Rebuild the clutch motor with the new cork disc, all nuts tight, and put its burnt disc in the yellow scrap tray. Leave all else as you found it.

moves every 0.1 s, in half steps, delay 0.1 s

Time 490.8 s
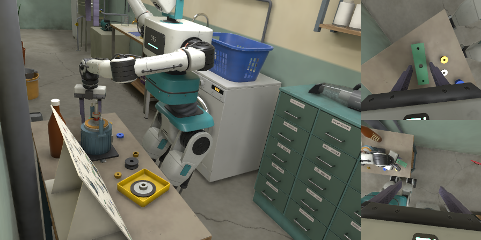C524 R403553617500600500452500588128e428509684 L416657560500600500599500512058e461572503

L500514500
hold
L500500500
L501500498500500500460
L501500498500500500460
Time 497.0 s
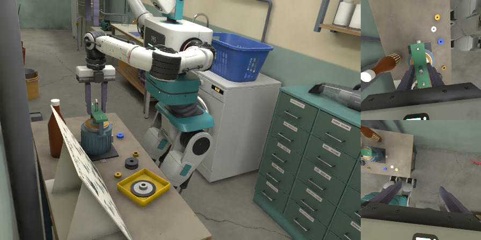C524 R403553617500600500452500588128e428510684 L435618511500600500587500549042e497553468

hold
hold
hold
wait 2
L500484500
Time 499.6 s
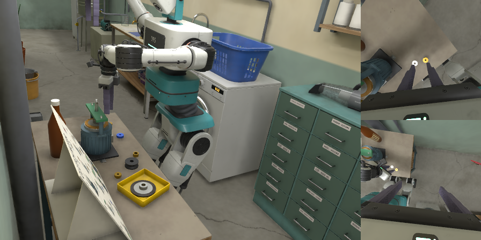C524 R403553617500600500452500588128e428510683 L436643563501600500502500600039e465560496

L500564520500486503500
L500538507
hold
hold
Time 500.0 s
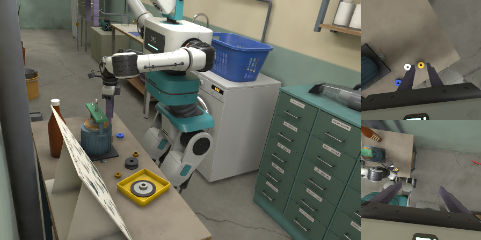C524 R403553616500600500452500588128e428510683 L436652565500600500496500600039e463565498

hold
L500500500
L500502500
L500516500
L500530500e498514506
L502532501e498512506
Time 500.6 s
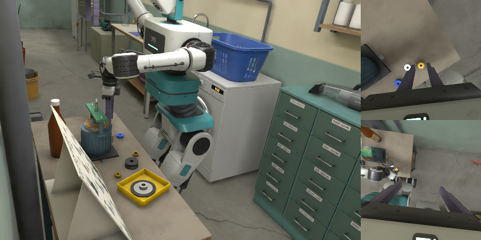C524 R403553617500600500452500588128e428510684 L436654566500600500496500600039e463567499

L502526501
L500514500
hold
hold
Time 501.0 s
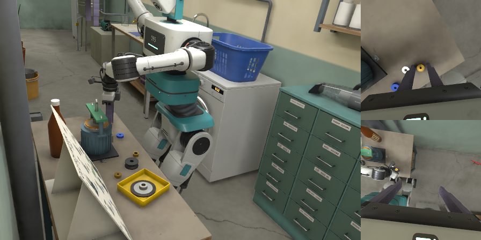C524 R403553617500600500452500588128e428510684 L436659566500600500496500600039e463568499

L500500500500500500461
hold
hold
hold
hold
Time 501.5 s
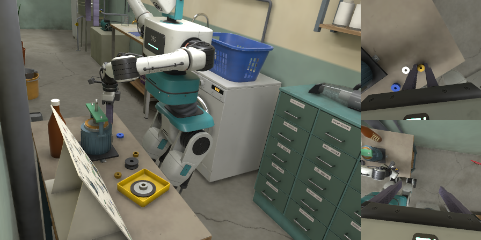C524 R403553617500600500452500588128e428510684 L436659566500600500496500600024e463568499

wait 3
L500484500
L500466497500498500500
L499448492500492500500
L496434485501486498500
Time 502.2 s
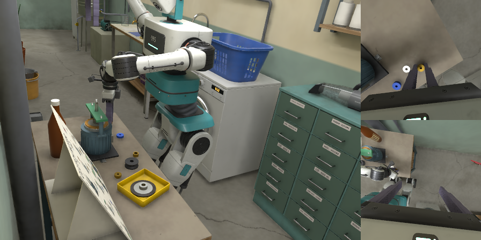C524 R403553617500600500452500588128e428510684 L436655565499600500495500600023e463566498

L496430472500476497500
L493434462498468499500e520458470
L491438459500464500500e524458470
L491438459500462500500
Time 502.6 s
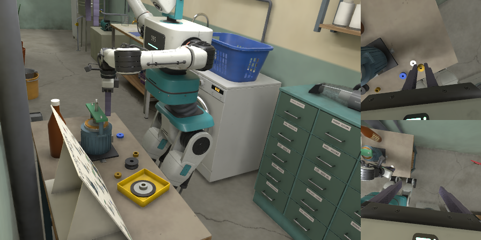C524 R403553617500600500452500588128e428510684 L434639559500600500475500597023e468556491

L493438458500462500500
L492436457500464500500
L492440457498464499500
L490444456498464499500
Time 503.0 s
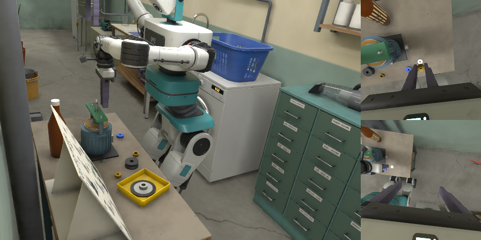C524 R404553617500600500452500588128e428510683 L433625549500600500448499586023e474549485

L490446456500464500500
L490448453500462500500
L489452450500462500500
L489458447498464499500e525474483
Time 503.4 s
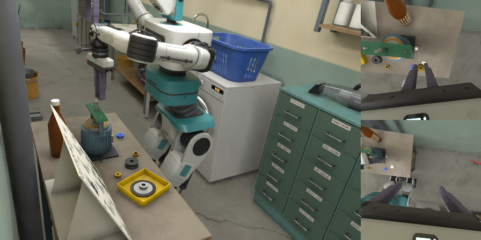C524 R403553617500600500452500588128e428511683 L431614540500600500429499570023e479545482

L488466445500464500500e525480483
L488480442500466500500e526490482
L491510454500474500500
L492532470498484499500
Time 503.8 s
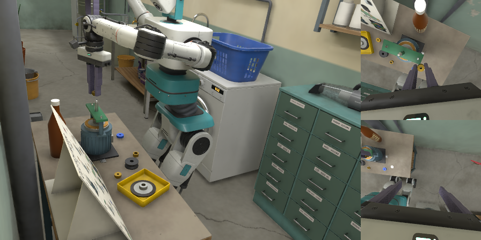C524 R403553617500600500452500588128e428510684 L428607528500600501412500548023e484541478

L498528486
L500510497499498502500
L500500500
hold
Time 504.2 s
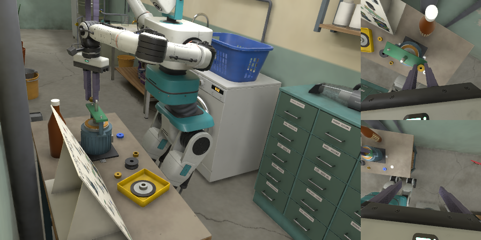C524 R403553617500600500452500588128e428510684 L427612524500600500409500541023e485544476

hold
hold
L500506500
L500510500
L500512500
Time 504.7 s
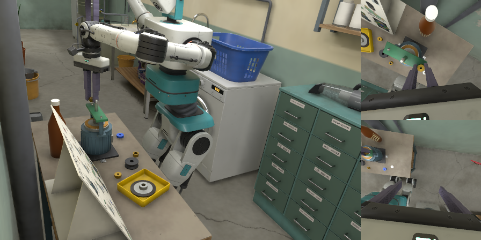C524 R403553617500600500452500588128e428510684 L427612524500600500409500541023e485544476

L500512500
hold
hold
hold
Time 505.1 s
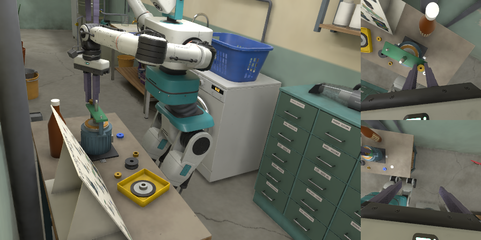C524 R404553617500600500452500588128e428510684 L427614524500600500409500541023e485545476

L500504500500528500500
L500504500500558500500
L500504500501582498500
L500504500501598498500e501504498
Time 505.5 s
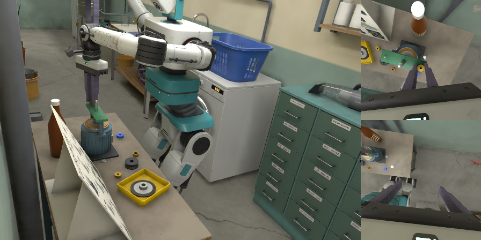C524 R404553617500600500452500588128e428510684 L427614524500600500424500565023e485546476

L500504500500606500500
L500504500500608500500
L500504500500608500500
L500502500500608500500
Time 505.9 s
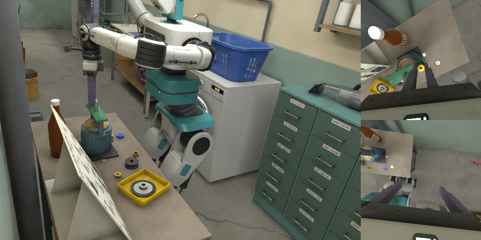C524 R403553617500600500452500588128e428510684 L427614524500600500503500600023e485548476

L500502500500608500500e501504498
L501502498500606500500
L501502498500606500500
L501502498500606500500
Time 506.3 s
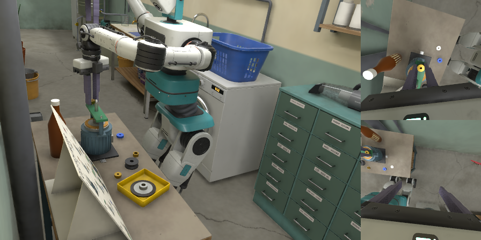C524 R403553617500600500452500588128e428510684 L427614524500600500568500573023e485549476

L501502498500606500500e501506498
L501502498500606500500
L500502497500608500500
L500502497500608500500e496506502
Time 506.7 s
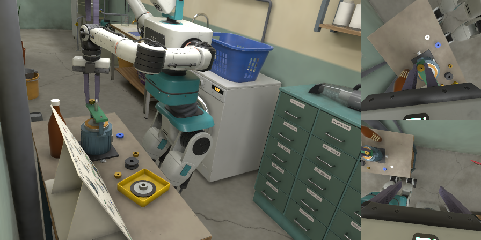C524 R403553617500600500452500588128e428510684 L428614524500600500600500491023e485552475

L500502497500606500500
L498500499500606500500
L498500499500606500500e500502500
L498498499500606500500
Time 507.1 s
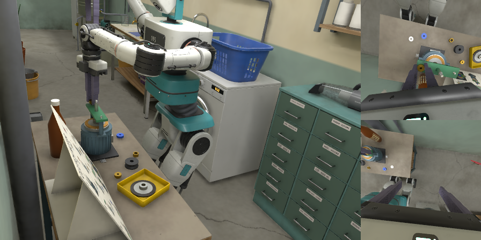C524 R403553617500600500452500588128e428510684 L428614524500600500562500422023e485553475

L498498499500606500500
L498496499500606500500
L498496499500606500500e500498500
L498496499500598500500
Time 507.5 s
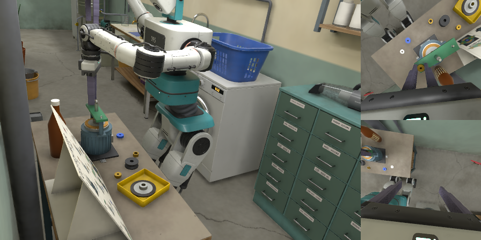C524 R403553617500600500452500588128e428510683 L428614524500600500486500401023e484554475

L498496499500562500500
hold
hold
hold
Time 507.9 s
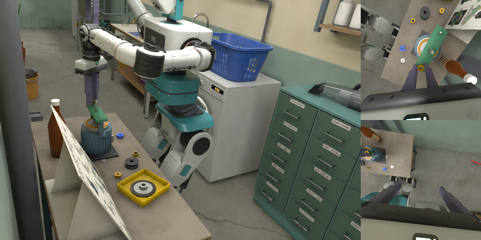C524 R403553617500600500452500588128e428510683 L428614524500600500459500409023e484554475

L500500500500500500500
hold
hold
hold
L500500500500500500510
L500500500500500500509
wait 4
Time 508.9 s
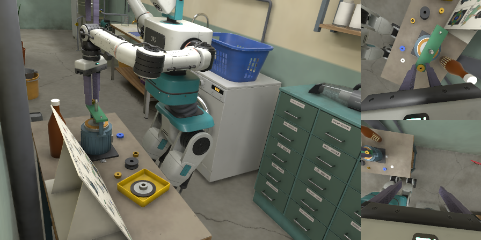C524 R403553617500600500452500588128e428510683 L428614524500600500459500409032e484554475

L500500500500482500500
L500498500500440500500
L498496499500406500500
L498498499500394500500e499492502
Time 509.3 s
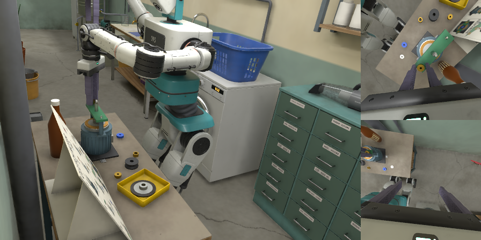C524 R403553617500600500452500588128e428510684 L428614524500600500489500401032e484554475

L500500500500390500500
L500500503500390500500
L500500500500390500500e498492503
L500500500498390499500
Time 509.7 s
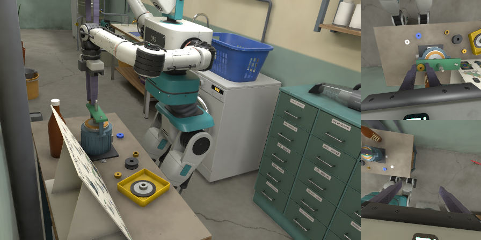C524 R403553617500600500452500588128e428510684 L428614524500600501566500425032e484554475

L500500500498390499500e503486500
L500500500500392500500
L500500500500392500500
L500502500500390500500
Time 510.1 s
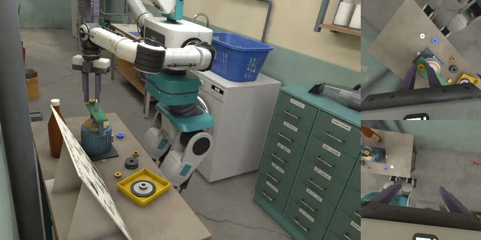C524 R403553617500600500452500588128e428510684 L427614524500600500600500508032e485551475

L500502500500390500500e503490500
L500500500500390500500
L500500500500390500500
L500500500500392500500
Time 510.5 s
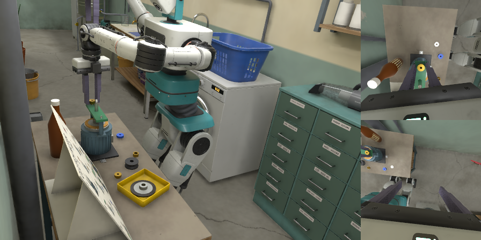C524 R403553617500600500452500588128e428510683 L427614524500600500568500573032e485550476

L500500500500392500500e502488501
L500500500500390500500
L500500500500390500500
L500500500500390500500e500486503
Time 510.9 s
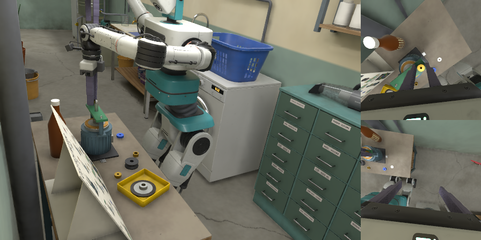C524 R403553617500600500452500588128e428510684 L427614524500600500482500598032e485548476

L500500500501390498500
L500500500500392500500
L500500500500392500500
L500502500500390500500e500488503
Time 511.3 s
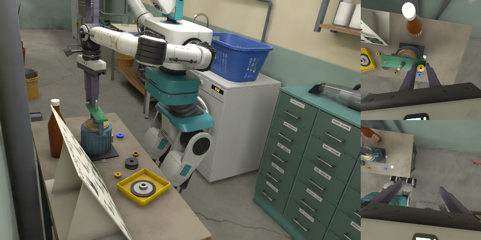C524 R403553617500600500452500588128e428510683 L427614524500600500415500553032e485545476

L500502500500390500500
L500500500500390500500
L500500500500404500468e504486501
L500500500500436500500
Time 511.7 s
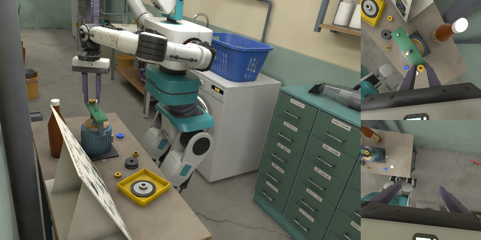C524 R403553617500600500452500588128e428510683 L427614524500600500403500476032e485542477

L502500501500466500500
hold
hold
L500500500500500500500
